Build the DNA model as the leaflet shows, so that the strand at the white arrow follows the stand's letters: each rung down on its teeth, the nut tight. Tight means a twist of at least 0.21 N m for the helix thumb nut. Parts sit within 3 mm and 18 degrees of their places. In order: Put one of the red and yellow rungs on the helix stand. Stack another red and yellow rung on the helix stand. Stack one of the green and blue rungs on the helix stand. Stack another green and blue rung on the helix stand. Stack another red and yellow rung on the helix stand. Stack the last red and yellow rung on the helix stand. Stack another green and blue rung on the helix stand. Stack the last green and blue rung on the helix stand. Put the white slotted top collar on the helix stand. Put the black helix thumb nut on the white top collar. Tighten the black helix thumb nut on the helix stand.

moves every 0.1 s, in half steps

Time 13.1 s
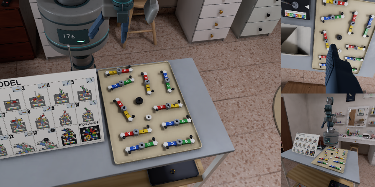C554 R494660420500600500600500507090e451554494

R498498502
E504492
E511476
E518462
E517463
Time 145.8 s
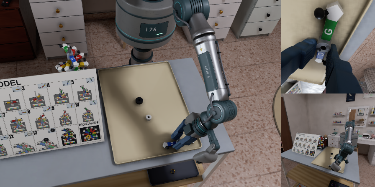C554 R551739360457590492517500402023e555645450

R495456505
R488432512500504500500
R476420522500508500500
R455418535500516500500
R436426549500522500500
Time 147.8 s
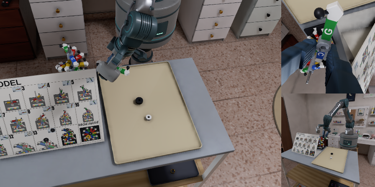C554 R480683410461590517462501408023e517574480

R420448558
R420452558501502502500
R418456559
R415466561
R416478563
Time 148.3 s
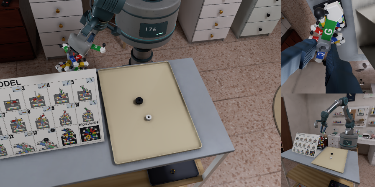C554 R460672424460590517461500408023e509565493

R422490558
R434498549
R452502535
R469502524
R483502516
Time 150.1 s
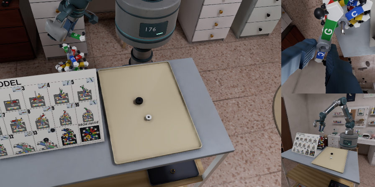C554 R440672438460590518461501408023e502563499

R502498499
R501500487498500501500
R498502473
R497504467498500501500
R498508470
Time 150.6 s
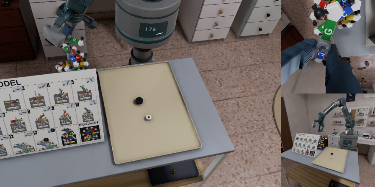C554 R439673432460590517461500408023e501566495

R499510483
R500514496498498501500
R501514502
R502518504
R501530502
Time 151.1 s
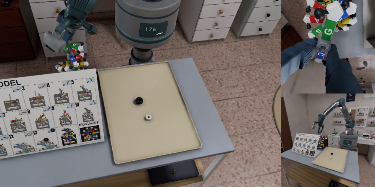C554 R439678430459590516462499408023e500568492

R501540502
R501536502
R501526502
R501518502
R501512502
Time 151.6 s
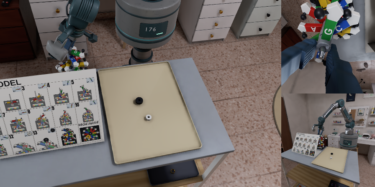C554 R439687430459590516462499408023e498571489

R501504502
R501500502
hold
hold
R501498502500502500510
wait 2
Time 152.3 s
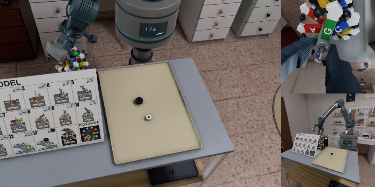C554 R439688430460590516461499408029e498572488

R502498504
hold
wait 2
R500496500
R502492495
R514484492
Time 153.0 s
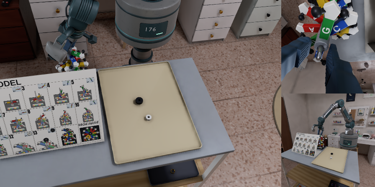C554 R439687429460590516461499408033e498572488

R530474489
R546460485
R561452479498498501500
R577452476499490503500
R591460479500482504500
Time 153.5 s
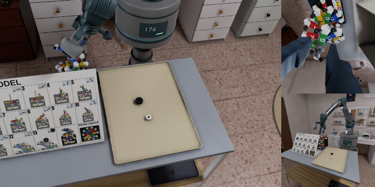C554 R455677423457589514466498406033e506568490

R599478485500474506500
R600500484500470506500
R598524478500466506500
R594538472497462507500
R592548467495458509500
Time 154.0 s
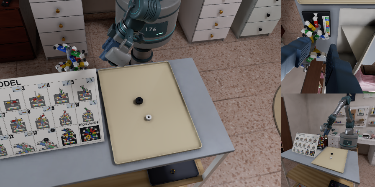C554 R481681417449586498496496400033e520565491

R589550464495458509500
R587552461494458508500
R585554459494456508500
R584554459493456507500
R585554459492458507500
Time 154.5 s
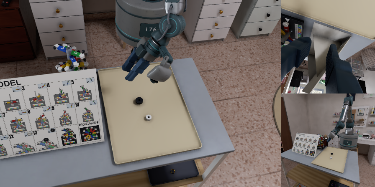C554 R504696405447581473536492407033e531570484

R585556460493460504500
R585558461494462504500
R583560463494468504500
R577562462495472502500
R557572460495480501500
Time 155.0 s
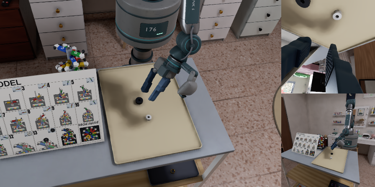C554 R524711395454577456561491421033e543581474

R535578463496488499500
R513568472
R497548483
R493526492
R494512498
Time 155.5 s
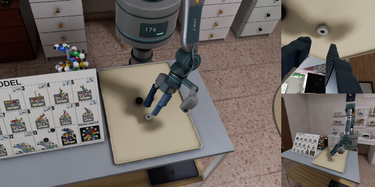C554 R528727389457576452565490425033e546594465

hold
hold
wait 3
R497498500
R496498499
hold
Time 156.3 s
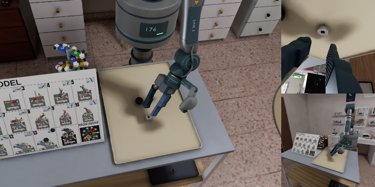C554 R527728388457576452565489425033e546595464

hold
hold
R494510501
R488526496
R488536493
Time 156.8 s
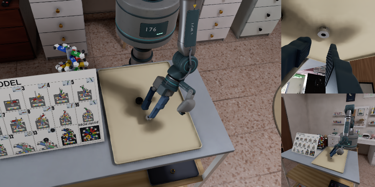C554 R526732387457576452565489424033e545597463

R491536496
R494528501499500502500
R499520502
R500512503
hold
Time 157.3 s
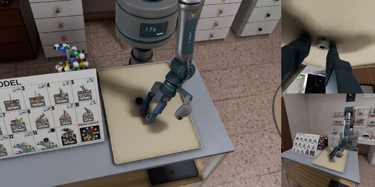C554 R525738387456576452565490424033e545603459

hold
R500496503500500500468
hold
hold
R499498502
hold
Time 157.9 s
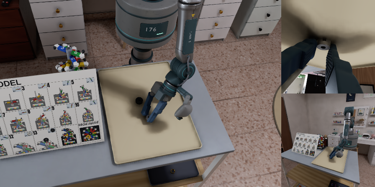C554 R525738387456576452565490424022e545603459

hold
hold
hold
R499480502
R499460502
R498440503500498500500
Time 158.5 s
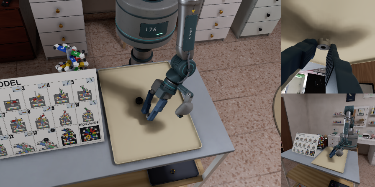C554 R525733387456576452565490425022e545600461

R494426505500496500500
R484412511500492500500
R477402517500486500500
R466400524500482500500
R461404527503478500500
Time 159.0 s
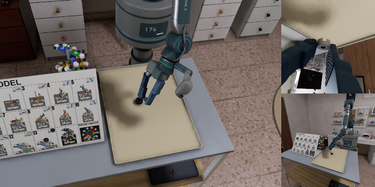C554 R519709391463576447574489433022e538581474

R460406529503478500500
R460406528500476500500
R458408531503474500500
R454412535504474502500
R449416538504472499500
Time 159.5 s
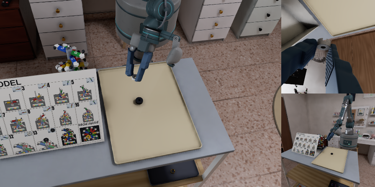C554 R507684399476577441588491453022e526562495

R441422538503470498500
R432430539502470499500
R426442539502470499500
R418456537499470498500
R410468535497470499500
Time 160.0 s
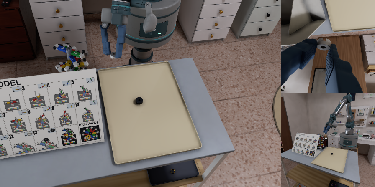C554 R488668409496578437597490480022e515554514

R405478531496470499500
R403488533496472501500
R403496533496474501500
R404502536498476502500
R405508539500480502500
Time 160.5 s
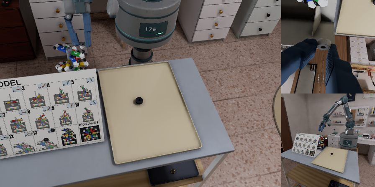C554 R461667417512576436599490506022e501556516

R410512540500482500500
R420512536500486500500
R433512532500490502500
R455510524500494502500
R473506516
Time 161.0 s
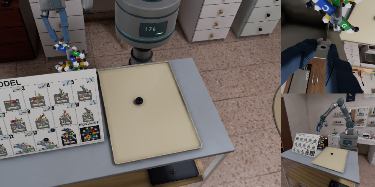C554 R443671425519576437598490517022e488561514

R485504511
R491502507
R494500505
R496498506
hold
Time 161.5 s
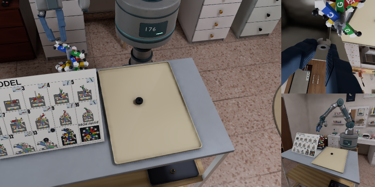C554 R440671427518576437598490516022e486562514

hold
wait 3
R504496502
hold
hold
hold
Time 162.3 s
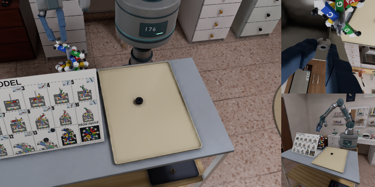C554 R441671426518576437598490516022e486562514

R517500507
R531504511500498500500
R535506513
R529510511502498498500
R518514506
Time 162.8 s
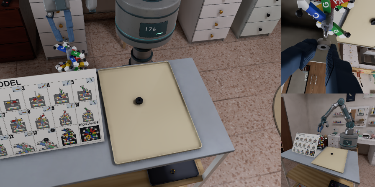C554 R447674428519576438598489517022e488561515

R508516503
R502518502
R502518504
R504520504
R502520502
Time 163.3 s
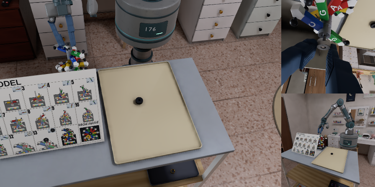C554 R448679428519576438598489517022e486562513

R502518502
R502514502
hold
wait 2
R504500502500500500519
hold
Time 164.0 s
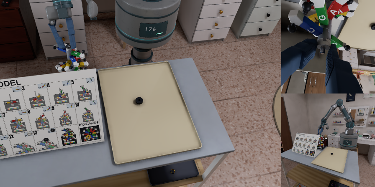C554 R447682428519576438598489517022e485564512

hold
hold
hold
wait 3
R504496504
R505492507
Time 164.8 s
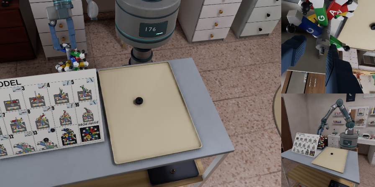C554 R448682429519576438598489517041e485564512

R505480514
R500464526
R495446538498500502500
R500440544
R532466547498500500500
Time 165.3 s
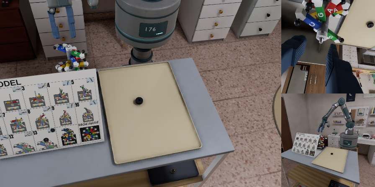C554 R448672436519576437598490517041e490558520

R566502545
R587534532
R595550521
R595558517
R594558521504498498500
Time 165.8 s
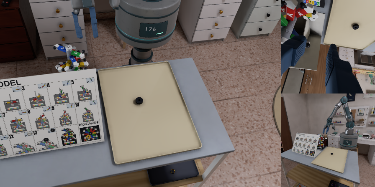C554 R469681443518575437598490517041e498555522

R594558523508498501500
R595558519510498503500
R595560517516498506500
R593562518523498510500
R591564510527498513500
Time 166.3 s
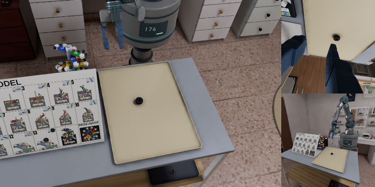C554 R494698447515584447598493517041e504556513

R585562501528500516500
R565556485527500520500
R544546474523500522500
R528532478518500515500
R515518484513502508500
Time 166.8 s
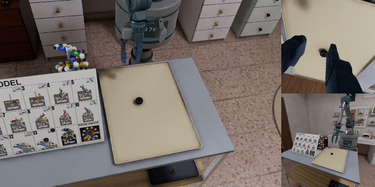C554 R510712443500595468599505516041e516562497

R503508486507502507500
R499508486507500507500
R505510487509500506500
R517512477516500503500
R529512465523498498500
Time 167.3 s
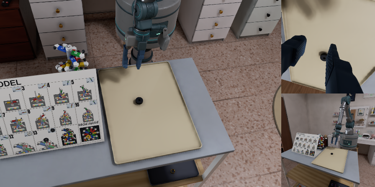C554 R510715438494597476598510516041e519565491

R543514443530496493500
R554514419531492488500
R542520410524492490500
R522536415515496497500
R508550436508498500500
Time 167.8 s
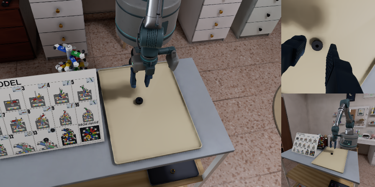C554 R520721418500600499598500522041e523579474

R502552466
R499540487
R499522498
R500508502
hold
